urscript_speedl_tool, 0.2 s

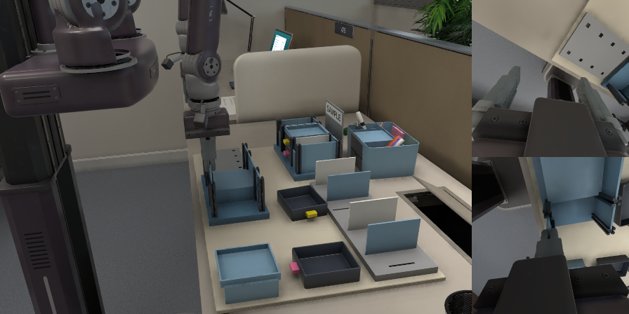R -80 388 895, 0 100 0, 99 0 15, 2. L -144 358 1315, -1 100 -1, 48 -1 -88, 94. Base. Camera 534, -2 39 92, 100 5 0

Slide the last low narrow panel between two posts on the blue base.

speedl(in_tool([0.000, 0.001, 0.126, 0.00, 0.00, 0.00]), a=5) # right
rq_move(255) # right
speedl(in_tool([0.000, 0.000, 0.000, 0.00, 0.00, 0.00]), a=5) # left
rq_move(0) # left
set_base([0.000, 0.000, 0.00])
